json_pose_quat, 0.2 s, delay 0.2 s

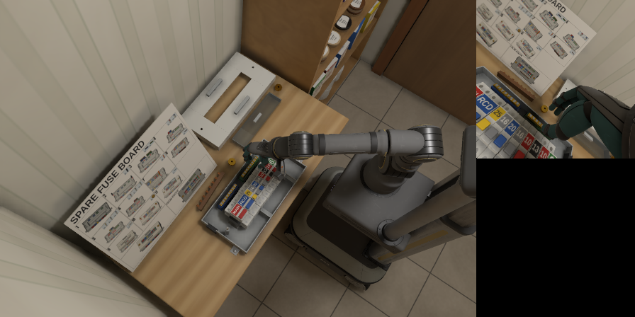R 414 294 122, -3 14 -99, 100 3 -3, 26, tips 13 21 105, 20 59 106, 5 60 105. Base. Camera 218 705 1290, 19 -31 -93, -81 -58 3
{"arm": {"position": [0.414, 0.294, 0.122], "rotation": [0.061, -0.696, -0.714, -0.041], "gripper": 0.026, "thumb": [0.013, 0.021, 0.105], "index": [0.020, 0.059, 0.106], "middle": [0.005, 0.060, 0.105]}, "base": [0.000, 0.000, 0.000]}

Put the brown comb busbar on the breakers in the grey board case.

{"arm": {"position": [0.473, 0.386, 0.118], "rotation": [0.014, -0.680, -0.733, -0.008], "gripper": 0.016, "thumb": [0.014, 0.030, 0.102], "index": [0.019, 0.054, 0.104], "middle": [0.005, 0.056, 0.104]}}
